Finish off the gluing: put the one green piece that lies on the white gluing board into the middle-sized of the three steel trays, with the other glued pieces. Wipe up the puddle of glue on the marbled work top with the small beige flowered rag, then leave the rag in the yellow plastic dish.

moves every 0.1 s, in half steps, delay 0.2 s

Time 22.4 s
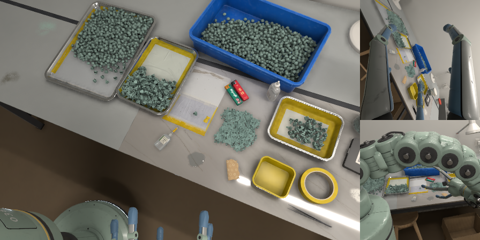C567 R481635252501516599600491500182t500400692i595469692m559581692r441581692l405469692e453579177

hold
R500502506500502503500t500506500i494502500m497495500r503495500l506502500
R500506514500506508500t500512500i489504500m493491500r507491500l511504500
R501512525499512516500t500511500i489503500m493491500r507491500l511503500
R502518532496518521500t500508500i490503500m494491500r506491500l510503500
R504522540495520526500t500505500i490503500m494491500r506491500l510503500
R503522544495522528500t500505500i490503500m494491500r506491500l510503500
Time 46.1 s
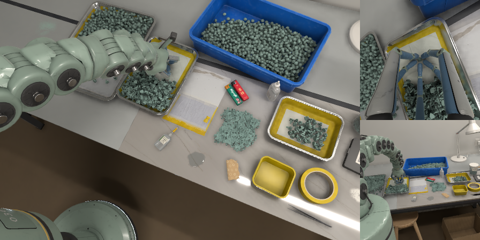C567 R473697387514587548475550417021t500483691i516495691m510514691r490514692l483495692e436595318

R500496500
R500498500t500499500
hold
hold
R499478499501506499500t500498500i502499500m501501500r499501500l498499500
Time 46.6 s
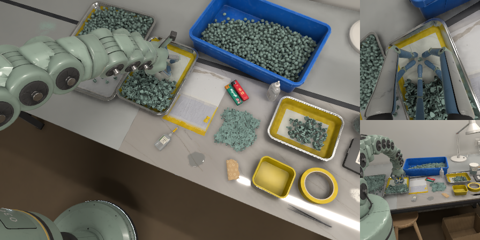C567 R473696387514587548475550417026t500481691i518494691m511516691r489516692l482494692e436594318

R498454493501512499500t500497500i503499500m502502500r498502500l497499500
R499432480500518497500t500492500i508497500m505506500r495506500l492497500
R505426469501524496500t500490500i510497500m506508500r494508500l490497500
R514444442503528497500
R522472419503530497500
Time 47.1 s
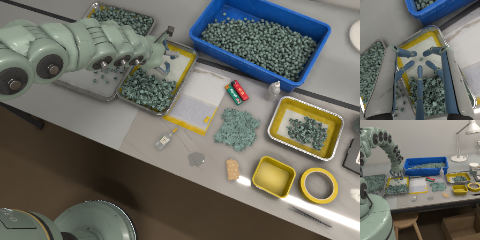C567 R474683383523585548467553422042t500472691i526492691m516522691r484522692l474492692e433579316

R530492407501532496500
R530502402501530496500
R534502400501530496500
R537502400501530496500
R541504398501530496500
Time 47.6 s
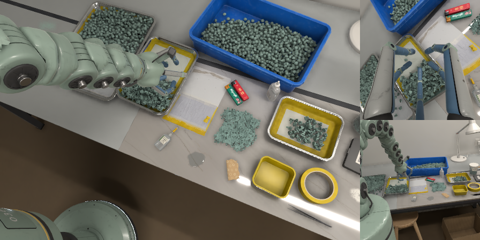C567 R483679357540581542448558438049t500469691i530490691m518525691r482525692l471490692e435570304

R538504398501530496500
R537504400501530496500
R537504400501530496500
R538502401501532496500
R535504401501530496500
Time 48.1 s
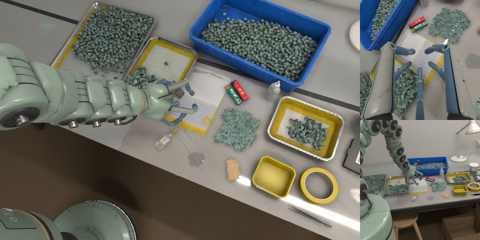C567 R494679330553578533436562455049t500469691i530490691m518525691r482525692l471490692e441568289

R535502401501530496500
R537502403503530497500
R537502403501530496500
R534504406501530496500
R531502414503528494500
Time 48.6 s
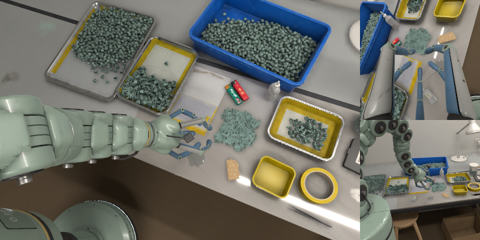C567 R504679304563575519429566476049t500469691i530490691m518525691r482525692l471490692e447570272

R526502426503524497500
R520500447501516499500
R515500467500510497500
hold
R501500496
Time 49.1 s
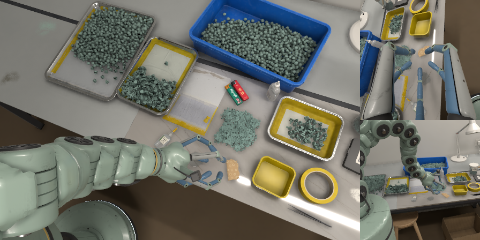C567 R510679288567573511428568488049t500469691i530490691m518525691r482525692l471490692e449572261

hold
hold
R517510502
R534522505
R551534507
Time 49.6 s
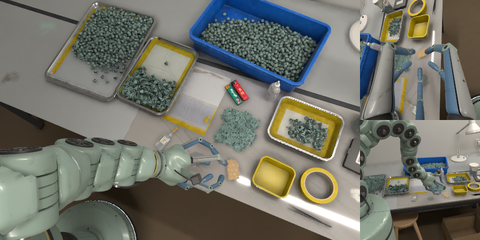C567 R511679288567573510428568488049t500469691i530490691m518525691r482525692l471490692e450573262

R558538511
R554538510
R544532509
R531530505
R523526505
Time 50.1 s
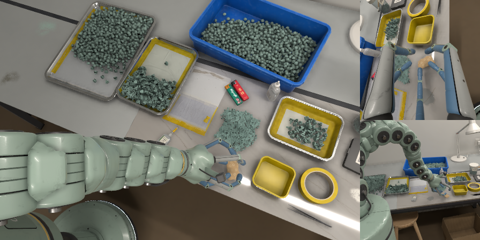C567 R525689290567574510427568488049t500469691i530490691m518525691r482525692l471490692e453584270

R511526503
R507520504
R506512503
hold
hold
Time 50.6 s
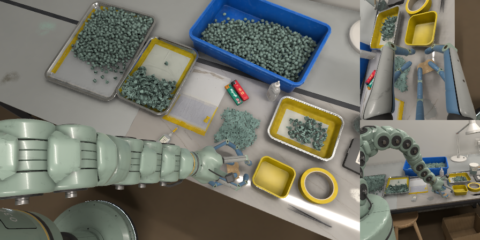C567 R529695291567573511428568488049t500469691i530490691m518525691r482524692l471490692e453590274

Rm501501500r499501500
hold
Rr499502500
R494500500
R483500506m501502501r498502500
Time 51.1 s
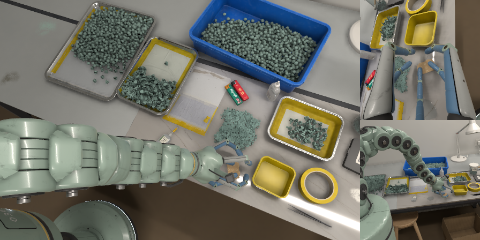C567 R528695291567573510428568488048t500469691i530490691m518525691r482524691l471490692e453590274

R471500511
R459502514r498502501
R455502515
R455502518
R458502518
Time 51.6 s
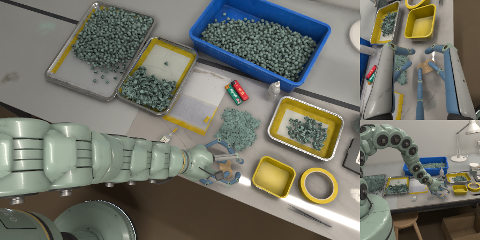C567 R519695294568573510428568488049t500469691i530490691m518525691r482525691l471490692e451589275

R462502514
R471502511
R479502508
R485502508m501502501
R486502506
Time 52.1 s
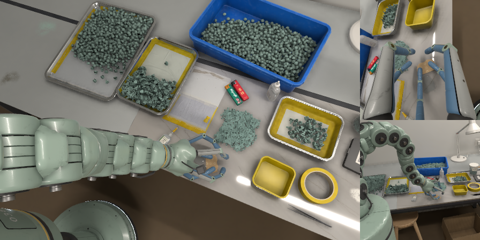C567 R511695297567573510428568488049t500469691i530490691m518525691r482525691l471490692e447587276

R486502506
R486502506
R486502506m502502500r498503501
R487502505
R487502505m502503500
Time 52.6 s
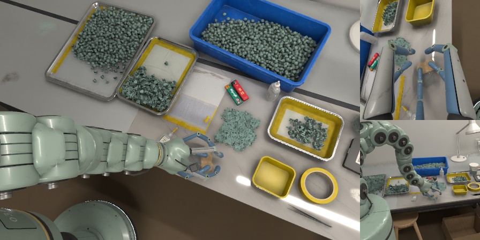C567 R508695298567573510428568488049t500469691i530490691m518525692r482525691l471490692e446587277

R487500507
R487500507
R487502505r497504501
R487502505
R486502506
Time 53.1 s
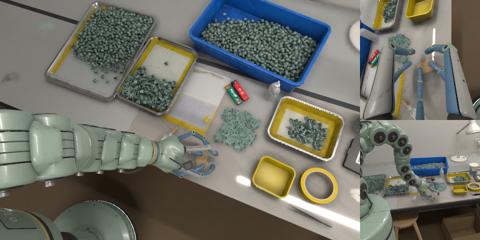C567 R504695299567573510428568488049t500469691i530490691m518525691r482525691l471490692e445587278

R486502506
R485502505m502502501
R485502505
R486502503
R489502500
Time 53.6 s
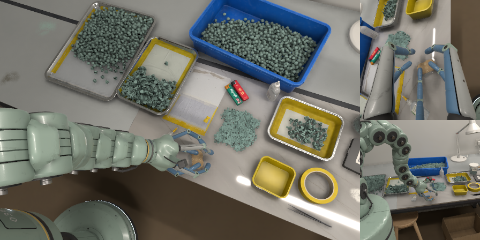C567 R500695300567573510428568488050t500469691i530490691m519526691r482525691l471490692e443587278

R489502500
R492502500
R497502503
R502502504
R506502505
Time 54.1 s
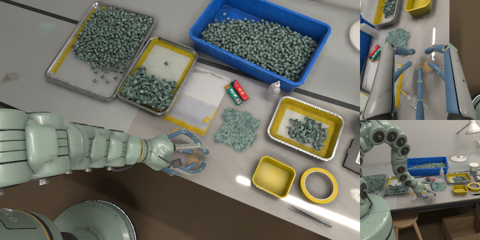C567 R498695301567573510428568488050t500469691i530490691m519526691r482525691l471490692e443587278

R509502505m501502501
R510502504r497504501
R511502505
R513502504
R513502501
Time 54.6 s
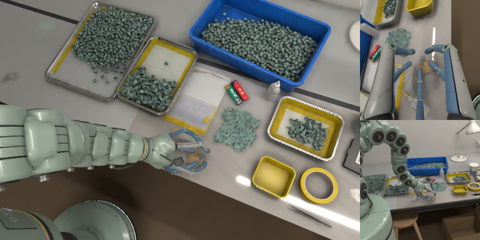C567 R500695302567573510428568488050t500469691i530490691m519526692r481526691l471490692e443586280

R511502500r498503501
R511504500
R510504498
R508502497m501501501r498502501
R510502495
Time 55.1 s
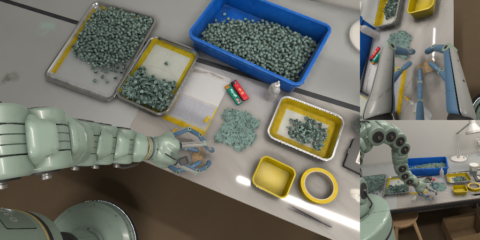C567 R503695302567573510427568488050t500469691i530490691m518525692r481526691l471490692e443587280

R510502495
R508502494m501502500
R505502494
R503502494
R500502494
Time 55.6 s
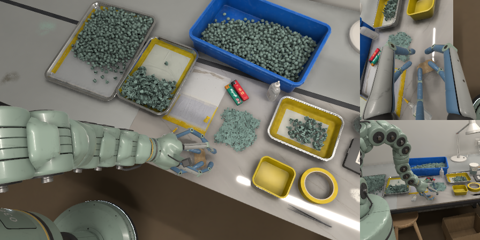C567 R504695300567574510427568488050t500469691i530490691m518525692r482525691l471490692e444587278

R497502494
R494502495
R493502496m502503500
R490502499
R487502499
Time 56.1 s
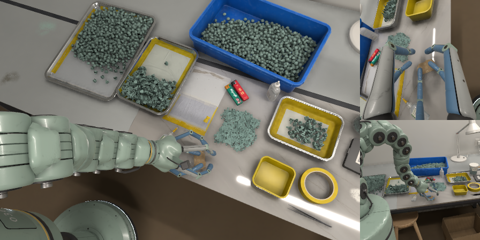C567 R503695299567573510428568489050t500469691i530490691m518525691r482525691l471490692e444587277

R487502499r498502501
R489502500m501502501
R490502502
R492502503
R494502503
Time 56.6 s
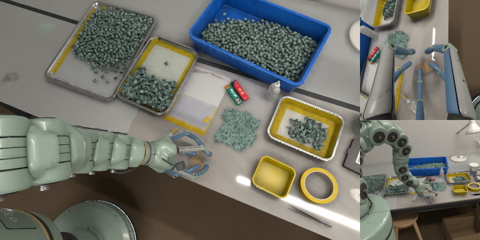C567 R500695299567573510428568489050t500469691i530490691m518525691r482525692l471490692e443587276

R494502503
R496502504
R497502506m501502501
R497502506
hold
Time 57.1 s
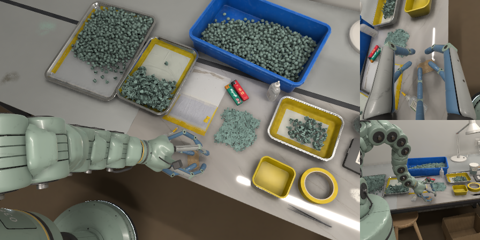C567 R498695300567573510428568488050t500469691i530490691m518525692r482525692l471490692e443587277

hold
Rr497504501
hold
R501502501
R502502504
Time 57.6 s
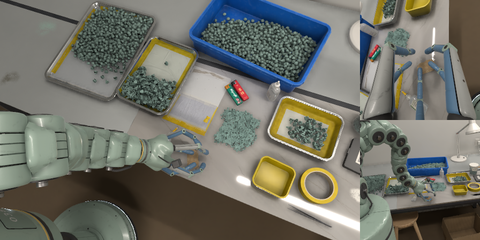C567 R498695300567573510428568488050t500469691i530490691m518525692r482525692l471490692e443587277

R504502507
R507502507
R509502505
R511502505
R513502504
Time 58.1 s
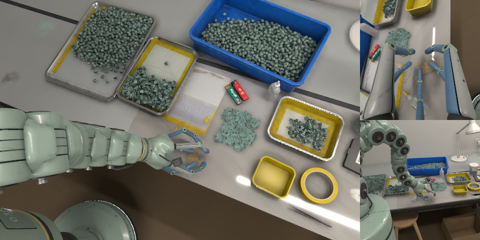C567 R499695301567573510427568488050t500469691i530490691m518525692r482525692l471490692e442587279

R514502502
R513502501
R511504500m501501500
R510504498
R510502498
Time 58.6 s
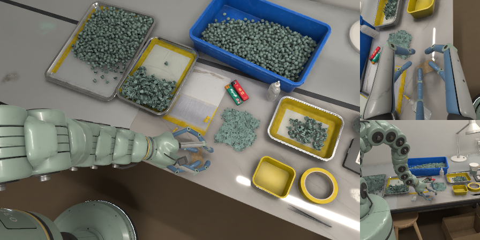C567 R502695302567573510428568488050t500469691i530490691m518525692r481526692l471490692e443587279

R511502497r498503501
R510502495
R508502494
R505502494
R503502494
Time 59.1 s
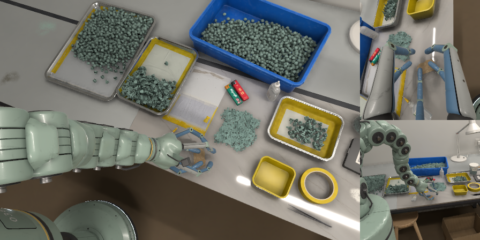C567 R504695301567574511427568488050t500469691i530490691m518525691r481525691l471490692e444587278

R500502494
R498502493
R496502493
R491502495m502502501r498502501
R489502497
